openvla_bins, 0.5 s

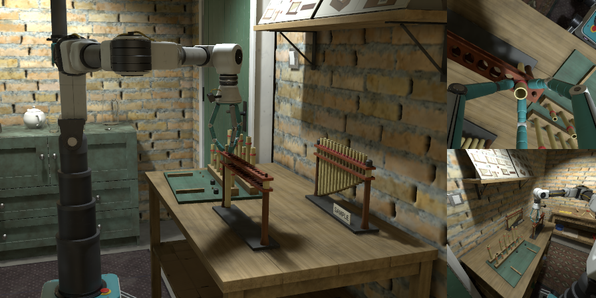R 15 -3 1579, 0 98 21, -32 -20 93, 25, tips 0 -21 199, 16 9 200, -15 9 200. Base. Camera 1333, 1 -98 -20

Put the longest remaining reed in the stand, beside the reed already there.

128 115 126 128 128 128 43 128 127 129 128 128 128 127 128 128 128 128 128
